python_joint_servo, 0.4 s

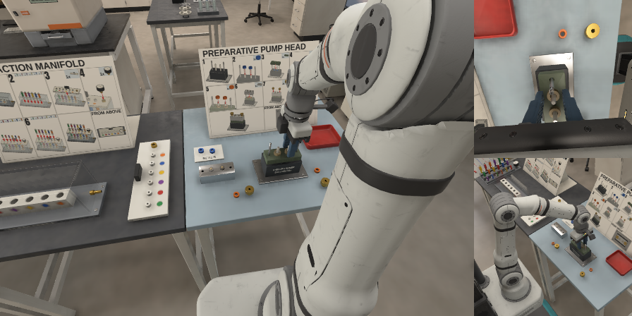R joints 11 6 121 -1 53 -103, 450 -79 944, 0 -1 -100, -100 -4 0, 30. Torso joints 393. Camera 2 139 1423, 67 -9 -74, -14 -99 0
arm.servo_j([0.196, 0.099, 2.110, -0.009, 0.930, -1.799])
arm.gripper.move(0.030)
torso.move(0.393)

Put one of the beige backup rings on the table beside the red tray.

arm.servo_j([0.196, 0.101, 2.112, -0.010, 0.925, -1.798])
arm.gripper.move(0.016)
